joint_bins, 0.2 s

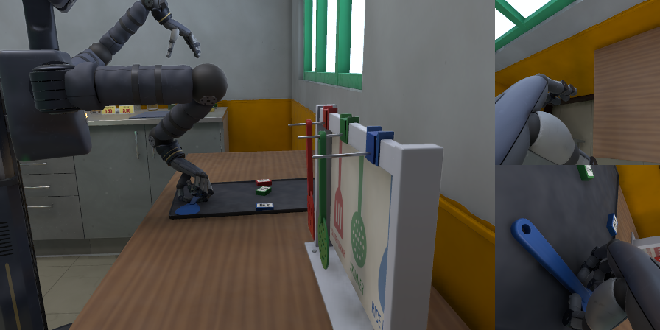R joints 92 22 -126 124 61 -103 132, 378 -183 3, -21 -35 -91, 85 -53 0, 9, tips 17 29 106, 18 62 108, 7 44 74, -10 40 66, -22 39 59. L joints 120 57 -77 94 87 -97 37, 527 308 438, 0 0 -100, -100 0 0, 96, tips 15 12 123, 21 -106 124, 4 -106 125, -13 -107 122, -28 -104 102. Torso joints 646. Base. Camera 59 -1209 377, 42 87 -24, 90 -44 -3

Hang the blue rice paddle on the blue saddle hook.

128 128 128 128 128 128 128 9 128 130 128 128 125 127 128 128 128 128 128 128 128 128 128 128 128 128 128 128 128 128 255 128 128 128 128 128 128 128 128 128 128 128 128 128 128 128 128 128 128 128
